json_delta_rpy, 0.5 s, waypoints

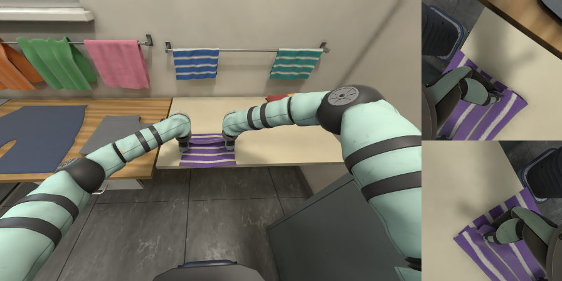R 654 -109 761, 78 11 -62, -61 -8 -79, 0, tips 13 34 105, 18 43 106, 4 41 106. L 654 83 762, 78 -11 -61, 61 -9 79, 0, tips 12 -31 105, 19 -41 105, 7 -40 106. Base. Head -3 34. Camera 206 -4 1270, 66 -4 -75, -5 -100 1

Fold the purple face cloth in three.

{"right": {"position": {"x": 0.7, "y": -0.8, "z": -2.9}, "thumb": {"thumb_x": 1.9, "thumb_y": 22.4, "thumb_z": -9.6}, "index": {"index_x": -2.0, "index_y": -14.9, "index_z": -6.9}, "middle": {"middle_x": 0.3, "middle_y": -7.7, "middle_z": -4.2}}, "left": {"position": {"x": 0.2, "y": 0.0, "z": -0.8}, "rotation": {"roll": -0.1, "pitch": -0.4, "yaw": 0.0}, "thumb": {"thumb_x": 2.3, "thumb_y": -23.2, "thumb_z": -9.1}, "index": {"index_x": -2.8, "index_y": 14.5, "index_z": -6.8}, "middle": {"middle_x": -2.1, "middle_y": 7.1, "middle_z": -3.7}}, "base": {"forward": -0.6, "left": 0.3, "turn_left": 0.0}}
